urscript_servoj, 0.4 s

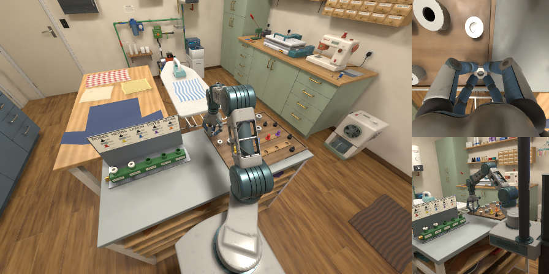R joints 39 -30 37 86 0 57 -55, 631 -173 42, 0 0 -100, 70 72 0, 23, tips 0 -20 157, 21 0 157, 0 22 157, -21 0 157. Torso joints 590. Base. Head -23 46. Camera 14 132 704, 64 -27 -72, -39 -92 0
servoj([0.6720, -0.5161, 0.6428, 1.5076, 0.0001, 0.9886, -0.9551])
rq_move(219)
set_thumb([0.000, -0.020, 0.157])
set_index([0.021, 0.000, 0.157])
set_middle([0.000, 0.022, 0.157])
set_ring([-0.021, 0.000, 0.157])
set_torso([0.590])
set_base([0.000, 0.000, 0.0000])
set_head([-0.4005, 0.7991])

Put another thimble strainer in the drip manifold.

servoj([0.6687, -0.5123, 0.6113, 1.4997, 0.0004, 1.0275, -0.9558])
rq_move(243)
set_thumb([0.000, -0.013, 0.154])
set_index([0.010, 0.000, 0.153])
set_middle([0.000, 0.010, 0.153])
set_ring([-0.012, 0.000, 0.153])
set_base([0.000, 0.000, -0.0001])
